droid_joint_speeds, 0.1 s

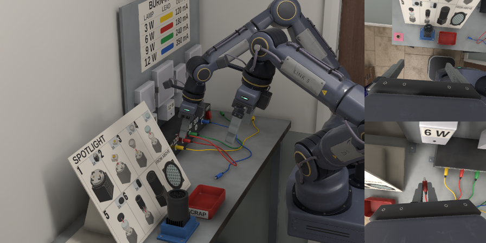R joints -22 44 5 87 -33 49 34, 541 -19 128, 24 5 -97, 19 -98 0, 11. L joints -42 -41 -18 112 -37 97 15, 236 344 341, 30 -1 -95, 0 -100 0, 110. Torso joints 487. Base. Camera -178 1613 926, 37 -84 -39, -92 -40 -2

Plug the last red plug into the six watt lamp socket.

[0.02, 0.45, -0.15, -0.89, 0.11, 0.35, 0.13, 1.00, 0.00, 0.00, 0.00, 0.00, 0.00, 0.00, 0.00, 0.00, 0.000, 0.000, 0.000, 0.00]
